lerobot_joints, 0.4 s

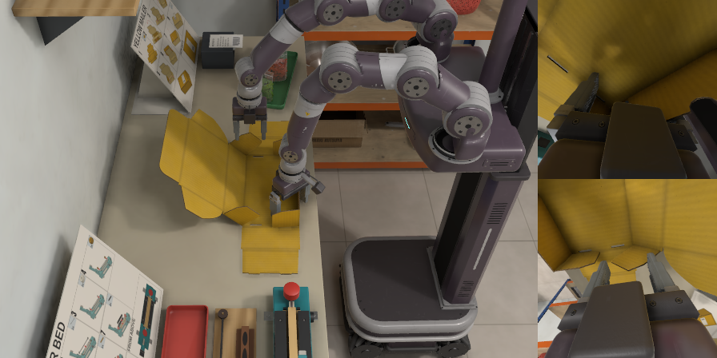R joints -12 61 13 64 1 42 -78, 556 -78 89, 0 1 -100, 100 0 0, 66. L joints -9 55 24 87 -5 13 -37, 449 134 13, 2 2 -100, -77 -63 -2, 94. Torso joints 779. Base. Camera 532 1272 1344, -2 -68 -73, -100 2 0
{"right_j1.pos": -12.4, "right_j2.pos": 60.9, "right_j3.pos": 13.3, "right_j4.pos": 63.5, "right_j5.pos": 0.6, "right_j6.pos": 42.2, "right_j7.pos": -77.9, "right_grip.pos": 70, "left_j1.pos": -8.6, "left_j2.pos": 54.6, "left_j3.pos": 24.1, "left_j4.pos": 87.4, "left_j5.pos": -4.8, "left_j6.pos": 13.2, "left_j7.pos": -37.4, "left_grip.pos": 100, "t1.pos": 778.6, "forward.pos": 0.0, "left.pos": 0.0, "turn_left.pos": 0.0}

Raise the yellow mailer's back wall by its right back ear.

{"right_j1.pos": -13.1, "right_j2.pos": 57.0, "right_j3.pos": 17.0, "right_j4.pos": 69.9, "right_j5.pos": 1.6, "right_j6.pos": 38.9, "right_j7.pos": -77.9, "right_grip.pos": 61, "left_j1.pos": -8.0, "left_j2.pos": 57.0, "left_j3.pos": 23.3, "left_j4.pos": 85.5, "left_j5.pos": 0.0, "left_j6.pos": 14.8, "left_j7.pos": -40.9, "left_grip.pos": 100, "t1.pos": 777.1, "forward.pos": -0.1, "left.pos": 0.1, "turn_left.pos": 0.0}
